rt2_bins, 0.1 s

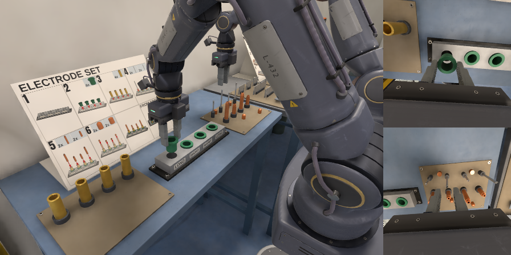R 549 -206 141, 0 0 -100, 0 -100 0, 26. L 469 185 94, 0 0 -100, 0 -100 0, 40. Base. Camera 73 574 448, 55 -67 -50, -77 -64 0

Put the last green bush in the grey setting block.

0 128 128 128 128 128 128 194 128 128 124 128 128 128 191 128 128 128
